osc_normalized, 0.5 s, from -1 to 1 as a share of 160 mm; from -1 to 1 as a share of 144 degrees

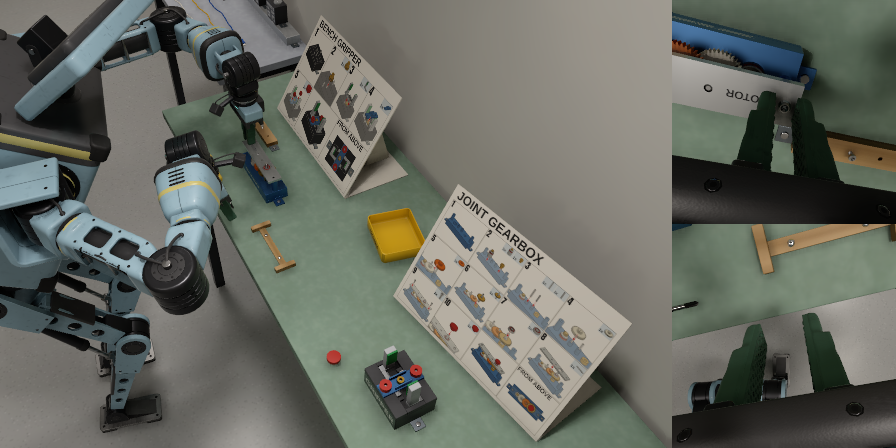R 422 -195 112, 29 4 -96, 16 -99 1, 29. L 527 75 85, -1 1 -100, -20 98 1, 14. Base. Camera 358 -1254 1184, 20 65 -74, 96 -29 0

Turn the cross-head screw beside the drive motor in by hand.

[0.000, 0.000, 0.000, 0.000, 0.000, 0.000, 0.48, -0.001, -0.001, 0.004, 0.001, -0.004, 0.422, 0.74, 0.000, 0.000, 0.000]
